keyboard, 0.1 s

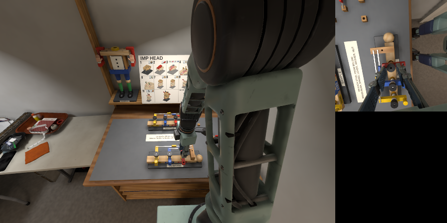R 79 597 342, 0 100 -1, 20 -1 -98, 33. Base. Camera 1587, 0 68 73, 100 0 0

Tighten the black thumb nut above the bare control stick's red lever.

> f1 q13
